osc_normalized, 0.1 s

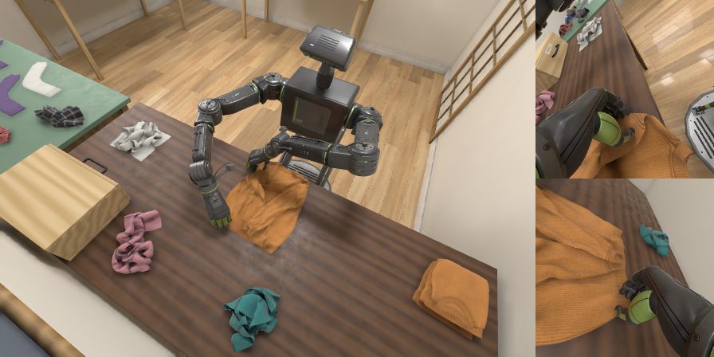R 621 -113 18, 0 0 -100, 50 86 0, 22, tips 15 28 124, 21 65 125, 4 65 126, -13 66 121, -28 68 109. L 341 -111 24, -2 11 -99, -19 98 11, 25, tips 15 -27 125, 21 -67 125, 4 -67 125, -12 -68 121, -28 -70 109. Base. Camera 910 191 886, -51 -23 -83, -48 88 5

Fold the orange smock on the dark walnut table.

[-0.002, 0.000, -0.006, 0.000, 0.000, 0.000, 0.54, 0.000, 0.000, 0.000, 0.000, 0.000, 0.000, 0.000, 0.000, 0.000, 0.000, 0.000, 0.000, 0.000, 0.000, 0.000, 0.001, 0.002, -0.007, 0.000, 0.000, 0.000, 0.47, 0.000, 0.000, 0.000, 0.000, 0.000, 0.000, 0.000, 0.000, 0.000, 0.000, 0.000, 0.000, 0.000, 0.000, 0.000, 0.000, 0.000, 0.000]
